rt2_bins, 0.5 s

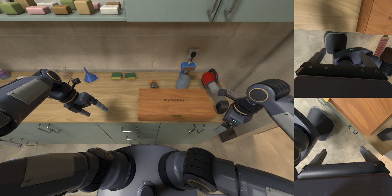R 241 -363 202, 0 0 -100, 71 -70 -1, 110. L 291 259 213, -1 -41 -91, 1 -91 41, 110. Base. Head 0 53. Camera 45 -1 651, 61 0 -80, 0 -100 0

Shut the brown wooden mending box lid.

1 128 128 128 128 128 128 1 128 128 128 128 128 128 0 128 128 128 128 128
